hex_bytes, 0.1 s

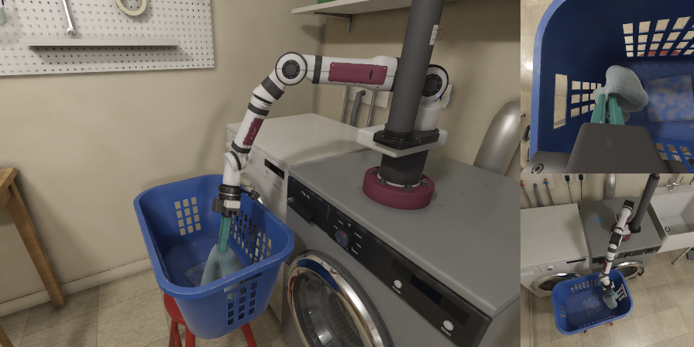R -109 512 598, -15 91 -38, -45 28 85, 4. Camera 1219, 0 43 90, 100 0 0

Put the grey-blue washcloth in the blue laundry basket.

7A484A8FA80E7F77D0FC7
